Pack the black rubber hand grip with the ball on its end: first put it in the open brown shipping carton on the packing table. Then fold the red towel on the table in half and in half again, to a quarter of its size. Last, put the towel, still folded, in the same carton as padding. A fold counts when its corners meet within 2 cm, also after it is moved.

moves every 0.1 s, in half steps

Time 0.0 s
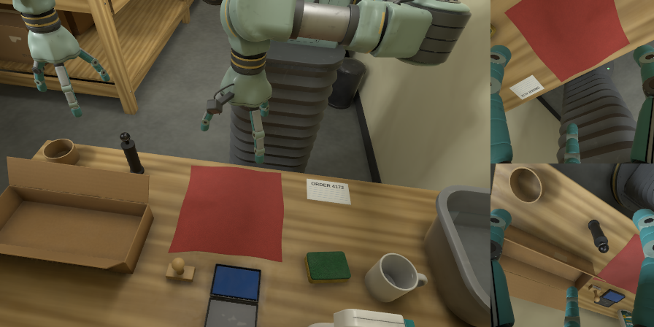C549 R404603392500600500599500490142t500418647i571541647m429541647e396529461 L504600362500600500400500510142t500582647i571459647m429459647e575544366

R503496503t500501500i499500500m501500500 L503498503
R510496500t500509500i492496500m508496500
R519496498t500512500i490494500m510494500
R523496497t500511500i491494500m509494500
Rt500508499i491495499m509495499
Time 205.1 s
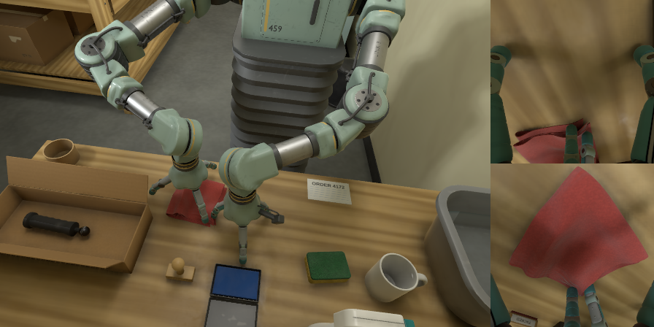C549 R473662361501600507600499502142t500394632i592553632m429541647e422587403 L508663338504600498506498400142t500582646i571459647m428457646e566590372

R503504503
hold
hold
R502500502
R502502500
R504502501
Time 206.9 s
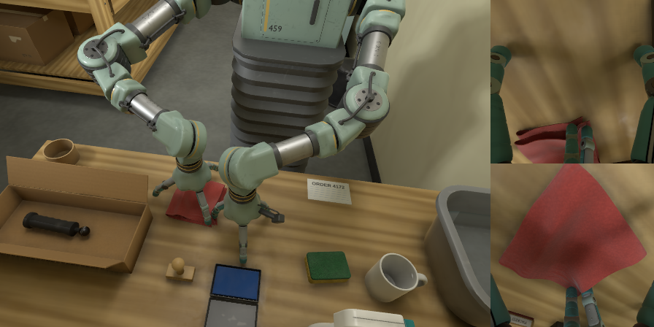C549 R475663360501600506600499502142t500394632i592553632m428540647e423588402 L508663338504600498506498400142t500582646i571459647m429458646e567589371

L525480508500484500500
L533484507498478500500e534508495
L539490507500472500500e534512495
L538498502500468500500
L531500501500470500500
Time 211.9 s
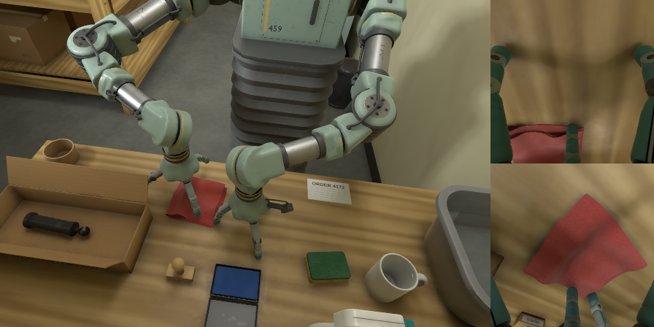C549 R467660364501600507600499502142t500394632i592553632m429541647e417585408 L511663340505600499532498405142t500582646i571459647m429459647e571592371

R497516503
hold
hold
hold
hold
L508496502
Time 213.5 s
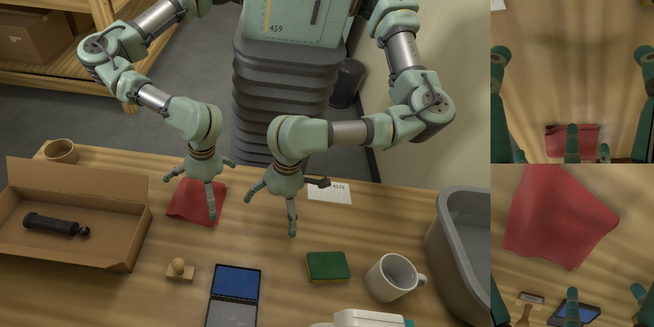C549 R483653359500600501598500480142t500394632i592553632m429541647e425585399 L531649349505600499532497405142t500582646i571459647m429459647e596586367

L519484516
hold
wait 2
R502496502
hold
hold
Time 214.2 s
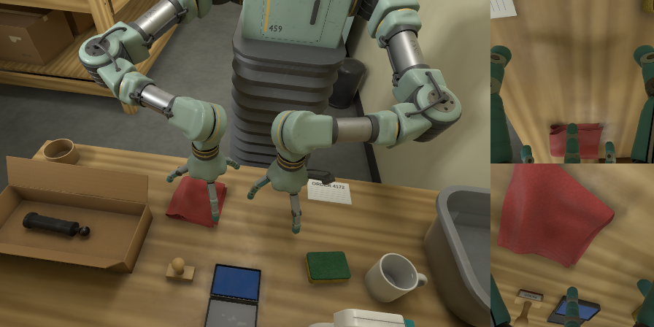C549 R485652359500600500598500479142t500394632i592553632m429541647e427585398 L533648350505600499532498405142t500582646i571459647m429459647e598585367

Rt500511508i490494509m503498500
Rt500524515i482490512m517490505 L502496502
Ri482489512m520488506
Ri481489510m520488504
Ri480489508m520488502
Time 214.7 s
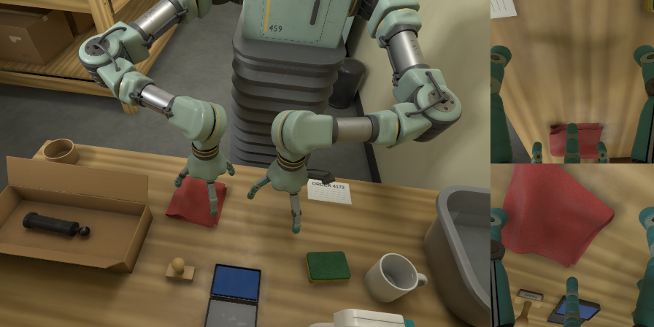C549 R484652359500600500598500479135t500417646i573542645m448530652e426585398 L533648350505600499532498405142t500582646i571459647m429459647e598585367

Ri480489506m521488500
Ri480488505m520488499
Ri480488503m519489498
Ri480488501m517490497
Ri480488499m516491496
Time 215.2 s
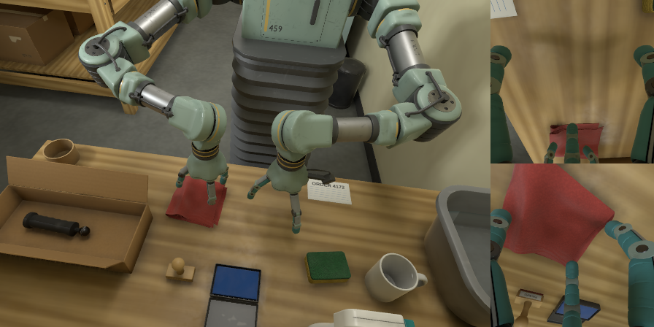C549 R484652359500600500598500479089t500418647i542524653m476513651e426585398 L533648350505600499532498405142t500582646i571459647m429459647e598585367

Ri480489497m515492496
Rt500498500i482490497
Rt500497499i484491497
Ri486492497
R502502500i488493497
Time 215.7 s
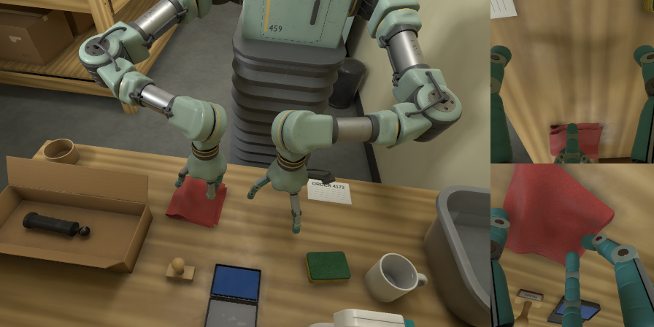C549 R484652359500600500598500479059t500416646i516509649m491505647e426585398 L533648350505600499532498405142t500582646i571459647m429459647e598585367

R500508498
R501516494500502498500
R502522490
R505526489498500498500
R505528489
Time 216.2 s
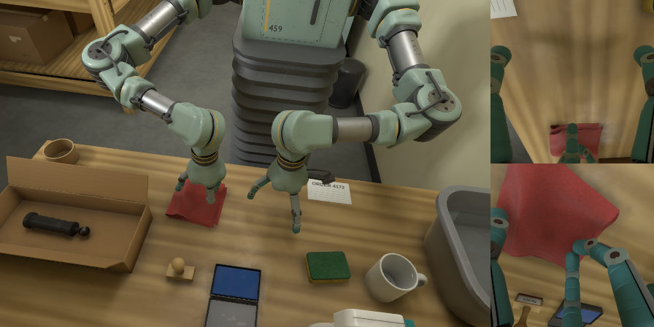C549 R484656357501600500598499478054t500415646i508505647m491505647e427588398 L533648350505600499532498405142t500582646i571459647m429459647e598585367

R504528493
R502526498
R502522500
R502520502
R502518502
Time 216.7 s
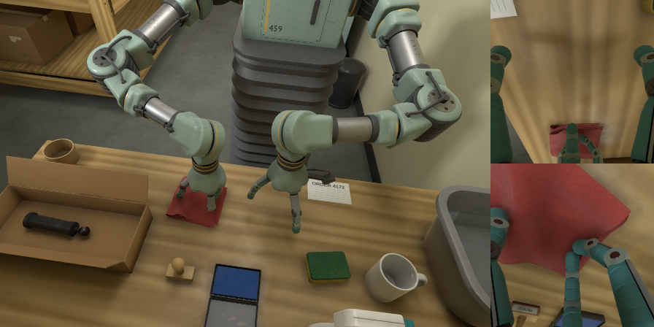C549 R485662356502600500598498479054t500415646i508505647m491505647e429591399 L533648350505600499532498405142t500582646i571459647m429459647e598585367

R500516502
R502510502
R502506502
hold
hold
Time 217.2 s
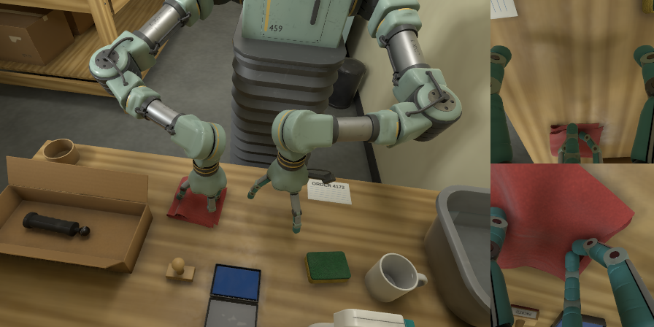C549 R485663356501600499598499479054t500414645i508504646m492505646e429592399 L533648351505600499532497405142t500582646i571459647m429459647e598585367

Rt500512502
Rt500519505
Rt500520504
Rt500521502
Rt500519501
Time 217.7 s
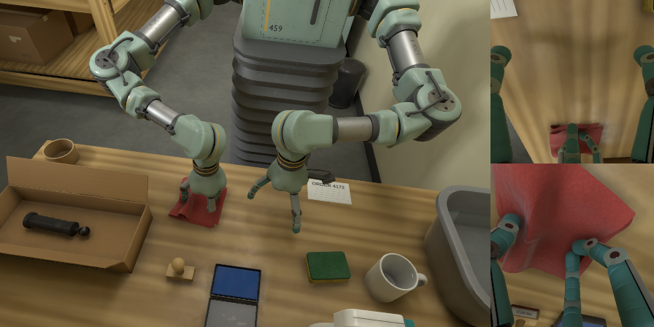C549 R485663356501600499598499479044t500429648i508504646m492505646e429592399 L533648350505600499532498405142t500582646i571459647m429459647e598585367

Rt500519500
Rt500518498
hold
hold
hold
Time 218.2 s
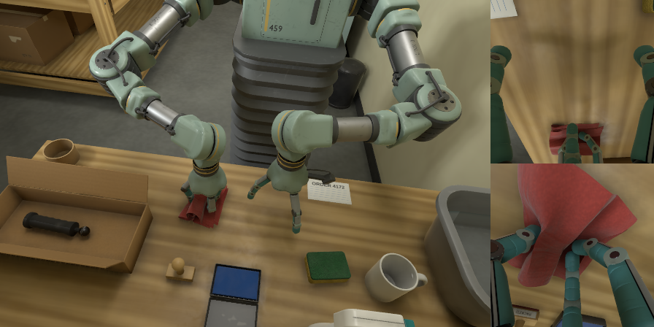C549 R485663356501600499598499479027t500453647i508504646m492505646e429592399 L533648350505600499532498405142t500582646i571459647m429459647e598585367

hold
Rt500520500
Rt500513504
Rt500513503
Rt500516500
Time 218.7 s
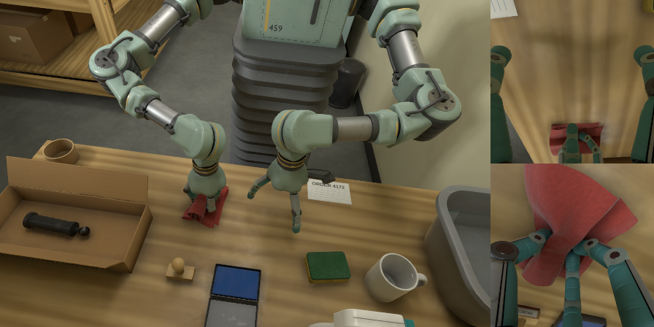C549 R485663356501600499598499478020t500465650i508505647m492505647e429592399 L533648351505600499532497405142t500582646i571459647m429459647e598585367

R502508502500500498500t500520498
Rt500521497
R503508503t500521496i501500500
Rt500518495
Rt500513496
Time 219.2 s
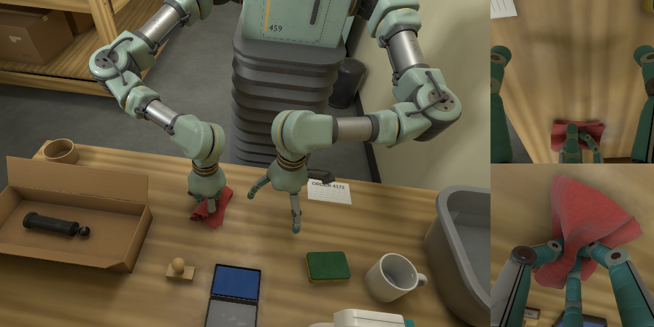C549 R484663356501600499598499478007t500487648i507508647m492508647e429592399 L533648350505600499532498405142t500582646i571459647m429459647e598585367

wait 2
R503502505
R503496505
R503490505
R503482503
R502472502
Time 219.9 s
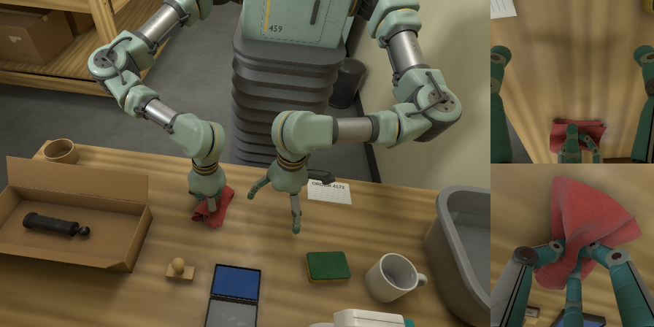C549 R485662356502600500598498479007t500488648i507508647m491508647e429592399 L533648350505600499532498405142t500582646i571459647m429459647e598585367

R502466502
R502464502
R502468502
R502476502
hold
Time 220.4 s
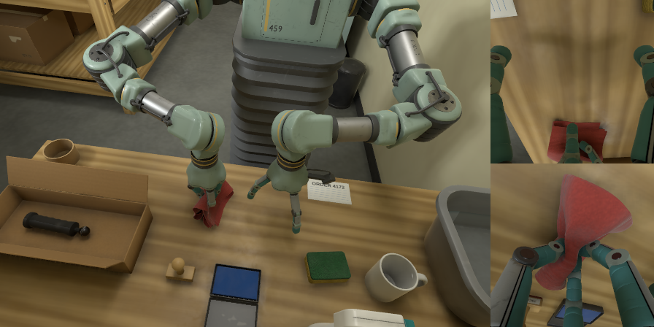C549 R485656356502600499598498478007t500488648i507508647m491509647e428588398 L533648350505600499532497405142t500582646i571459647m429459647e598585367

hold
hold
hold
R502472500
R500444498
R496414489
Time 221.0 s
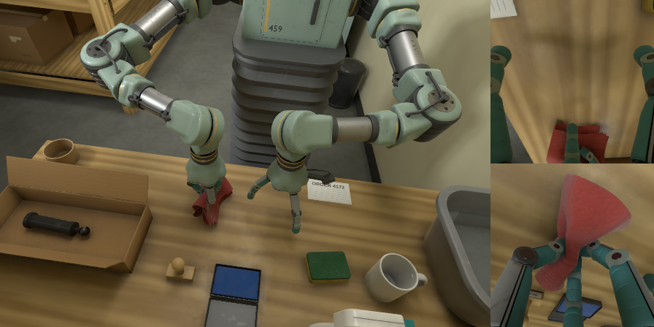C549 R485651356502600500598498478007t500488648i507508647m491509647e427586398 L533648350505600499532498405142t500582646i571459647m429459647e598585367

R490398479
R481394463500498500500
R473400447500496500500
R464412433500494500500
R456424423500492500500
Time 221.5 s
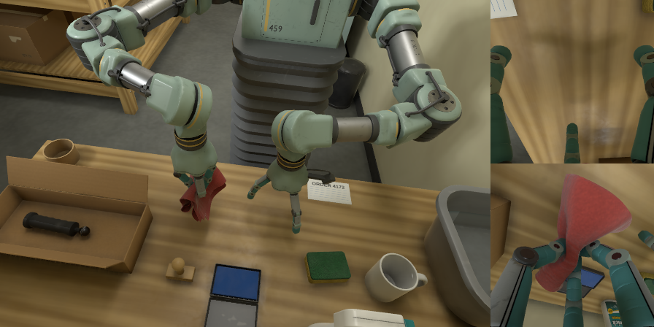C549 R479632346502600500598498481007t500488648i507508647m491509647e427573395 L533648350505600499532498405142t500582646i571459647m429459647e598585367

R447434417500492500500
R438442419500492502500
R426450426500492502500
R413460440
R399470455500494500500
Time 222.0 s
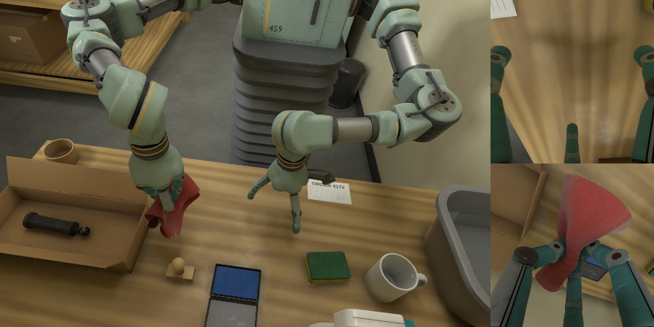C549 R465622330502600500599498486007t500488648i507508647m491509647e429563392 L533648350505600499532498405142t500582646i571459647m429459647e598585367

R389484474
R384496487498496502500
R384510497498496502500
R397534502
R413560503500496502500
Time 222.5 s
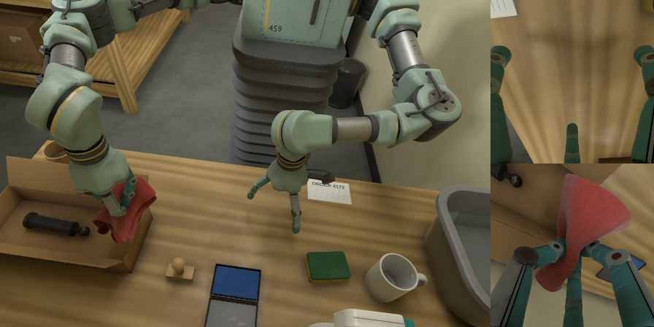C549 R442624327502600500599498489007t500488648i507508647m491509647e424562396 L532648350505600499532497405142t500582646i571459647m429459647e598585367

R442586504
R469600503
R489596504
R499582504
R503552503
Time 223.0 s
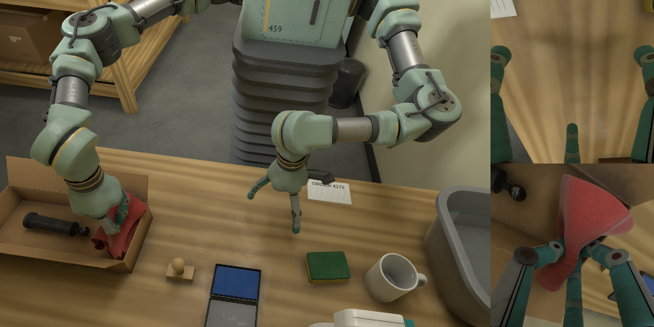C549 R435643327501600500599499490007t500488648i507508647m491509647e424572397 L533648350505600499532498405142t500582646i571459647m429459647e598585367

hold
hold
hold
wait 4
R503494503
hold
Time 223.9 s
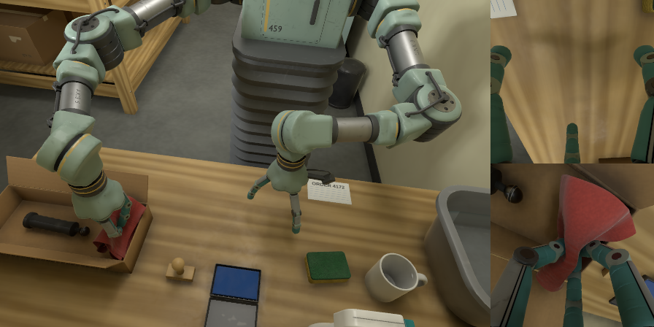C549 R436645327501600500599499490007t500488648i507508647m491509647e424574397 L533648350505600499532498405142t500582646i571459647m429459647e598585367

hold
hold
R495502505
R489508506
R487520505
R491526504
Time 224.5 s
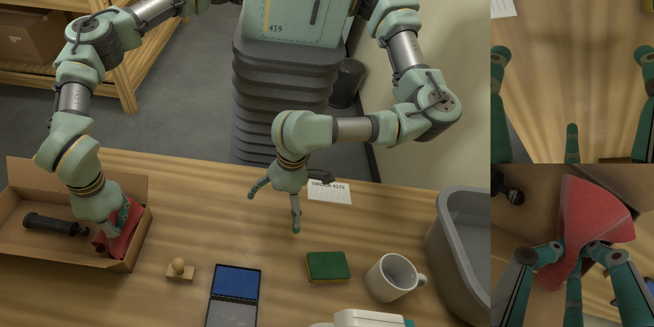C549 R434646327501600500599499490007t500488648i507508647m491509647e424575397 L533648350505600499532498405142t500582646i571459647m429459647e598585367

R500530502
R510532500
R515528499
R516524500
R510522502
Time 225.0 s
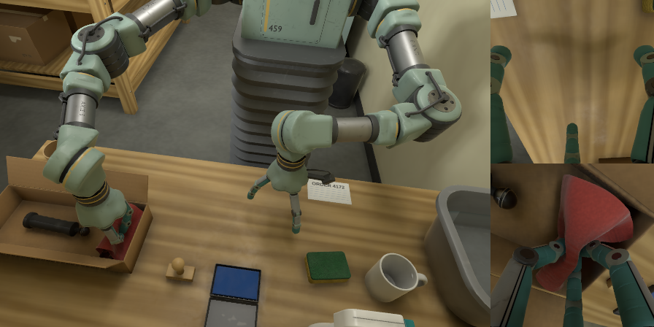C549 R435653327501600500599499490007t500488648i507508647m491509647e427579396 L533648350505600499532498405142t500582646i571459647m429459647e598585367

R501522504
R494520507
R490518510
R488516510
R488512510
